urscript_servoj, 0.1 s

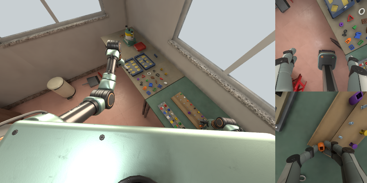R joints -30 48 83 51 -52 14, 246 -535 31, 5 -2 -100, 94 -33 5, 14, tips 0 -16 146, 12 15 147, -12 15 146. L joints 38 -9 70 -8 -108 93, 598 164 262, 0 0 -100, 0 -100 0, 126, tips 0 75 145, 12 -74 147, -12 -74 147. Torso joints 890. Base. Camera 117 1 853, 47 3 -88, 5 -100 0
servoj([-0.5306, 0.8465, 1.4494, 0.8852, -0.9082, 0.2425]) # right
rq_move(227) # right
set_thumb([0.000, -0.016, 0.146]) # right
set_index([0.012, 0.015, 0.147]) # right
set_middle([-0.012, 0.015, 0.146]) # right
servoj([0.6608, -0.1583, 1.2189, -0.1310, -1.8835, 1.6281]) # left
rq_move(0) # left
set_thumb([0.000, 0.075, 0.145]) # left
set_index([0.012, -0.074, 0.147]) # left
set_middle([-0.012, -0.074, 0.147]) # left
set_torso([0.890])
set_base([0.000, 0.000, 0.0000])

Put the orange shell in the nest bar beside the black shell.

rq_move(255) # right
set_thumb([0.000, -0.012, 0.144]) # right
set_index([0.012, 0.011, 0.145]) # right
set_middle([-0.012, 0.013, 0.146]) # right
set_base([0.000, 0.000, -0.0001])
